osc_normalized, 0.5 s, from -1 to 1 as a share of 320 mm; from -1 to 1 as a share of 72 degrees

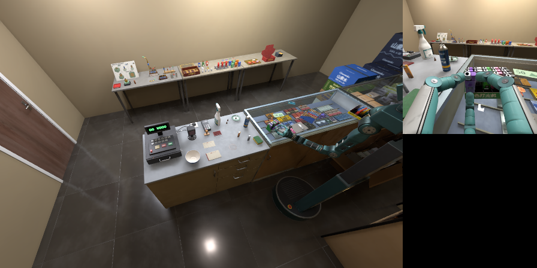R 530 269 101, 97 23 -10, 15 -85 -50, 36, tips 0 -19 152, 19 11 152, -33 19 153. Base. Camera -235 1324 1236, 63 -18 -75, -32 -95 -4

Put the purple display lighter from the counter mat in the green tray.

[0.042, 0.009, -0.033, 0.000, 0.000, 0.000, 0.72, 0.000, 0.000, 0.000, 0.000, 0.000, 0.000, 0.000, 0.000, 0.000, 0.000, 0.000, 0.000]
